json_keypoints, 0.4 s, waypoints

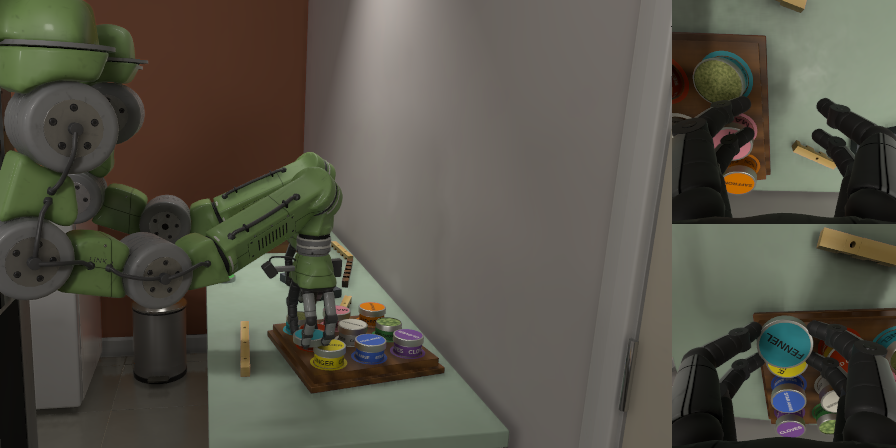R 440 -11 92, 0 -1 -100, -19 98 -1, 43, tips 19 -29 146, 18 31 146, -18 31 146, -18 -29 146. L 462 237 96, -3 10 -99, -20 97 11, 65, tips 18 40 147, 18 -41 147, -18 -41 147, -18 40 146. Base. Camera 274 -1037 515, 19 96 -21, 98 -19 4
{"right": {"points": [440.9, -9.7, 211.6, 446.4, -42.6, 92.1, 434.3, 19.8, 91.2], "thumb": [18.5, -28.8, 146.4], "index": [18.4, 30.7, 146.3], "middle": [-18.4, 30.8, 146.4], "ring": [-18.4, -28.9, 146.1]}, "left": {"points": [465.3, 224.4, 215.7, 453.2, 278.4, 101.0, 470.3, 195.1, 91.9], "thumb": [18.3, 40.2, 146.7], "index": [18.4, -41.3, 146.9], "middle": [-18.4, -40.6, 146.6], "ring": [-18.4, 39.8, 146.1]}, "base": [0.0, 0.0, 0.000]}

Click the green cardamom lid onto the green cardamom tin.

{"right": {"points": [449.3, 89.4, 211.6, 453.6, 64.8, 91.8, 444.7, 112.7, 91.5], "thumb": [18.2, -20.1, 144.2], "index": [18.4, 17.5, 143.5], "middle": [-18.4, 17.0, 143.6], "ring": [-18.4, -16.8, 143.4]}, "left": {"points": [455.0, 323.5, 205.1, 442.3, 382.0, 92.7, 459.4, 299.2, 80.2], "thumb": [18.8, 40.6, 146.7], "index": [18.4, -41.0, 146.9], "middle": [-18.4, -40.1, 146.3], "ring": [-18.4, 40.1, 146.2]}, "base": [0.0, -0.3, 0.000]}
